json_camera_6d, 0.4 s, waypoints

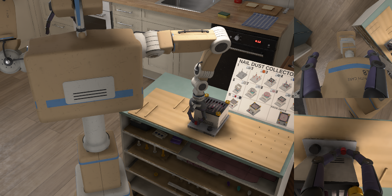R 262 124 1756, 2 83 56, -84 -29 46, 12, tips 0 -14 146, 0 15 146. L -381 -312 1517, 2 83 56, 97 -14 17, 126, tips 0 75 146, 0 -74 147. Base. Camera 1148, -2 -83 -56
{"right": {"position": [0.262, 0.124, 1.756], "rotation": [-0.543, 0.478, -0.690, -0.840, -0.293, 0.457], "gripper": 0.012, "thumb": [0.000, -0.014, 0.146], "index": [0.000, 0.015, 0.146]}, "left": {"position": [-0.381, -0.312, 1.517], "rotation": [-0.222, -0.544, 0.809, 0.975, -0.138, 0.174], "gripper": 0.126, "thumb": [0.000, 0.075, 0.146], "index": [0.000, -0.074, 0.147]}, "base": [0.000, 0.000, 0.000]}

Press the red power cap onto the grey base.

{"right": {"position": [0.261, 0.134, 1.763], "rotation": [-0.543, 0.478, -0.691, -0.840, -0.293, 0.457], "gripper": 0.000, "thumb": [0.000, 0.012, 0.132], "index": [0.000, -0.021, 0.124]}, "left": {"position": [-0.382, -0.312, 1.517], "rotation": [-0.222, -0.543, 0.810, 0.975, -0.139, 0.174], "gripper": 0.126, "thumb": [0.000, 0.075, 0.146], "index": [0.000, -0.074, 0.147]}, "base": [0.000, 0.000, 0.000]}
